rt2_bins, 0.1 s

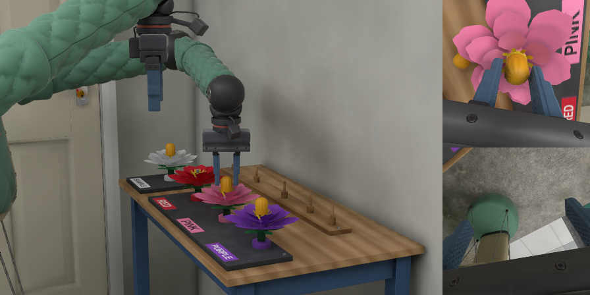R 547 -372 361, 0 0 -100, 0 -100 0, 110. L 693 -23 113, 0 0 -100, -100 6 0, 33. Camera 612 -1721 565, 4 98 -21, 100 -4 -1

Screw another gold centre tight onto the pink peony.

0 128 128 128 128 128 128 0 128 128 128 128 128 168 179
